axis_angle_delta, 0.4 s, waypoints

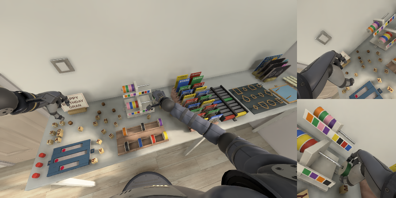R 623 -119 890, 36 6 -93, 92 15 36, 30, tips 15 15 125, 15 77 126, 6 45 63, -10 43 56, -22 42 51. L 440 320 1106, 0 0 -100, -100 0 0, 38, tips 15 -10 124, 15 -83 125, 6 -43 74, -10 -41 66, -22 -40 59. Base. Camera 126 -10 1506, 63 -8 -77, -13 -99 0

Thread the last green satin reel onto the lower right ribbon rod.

right position: -0.5 3.2 0.0; rotation: -0.87 -0.09 -0.48 0.1; gripper: 1.5; thumb: 0.1 0.9 -0.1; index: 0.0 -1.0 -0.1; middle: 0.0 0.0 0.0; ring: 0.0 0.0 0.0; little: 0.0 0.0 0.0
left position: 0.0 0.0 0.0; gripper: 3.8; thumb: 0.0 0.0 0.0; index: 0.0 0.0 0.0; middle: 0.0 0.0 0.0; ring: 0.0 0.0 -0.1; little: 0.0 0.0 0.0
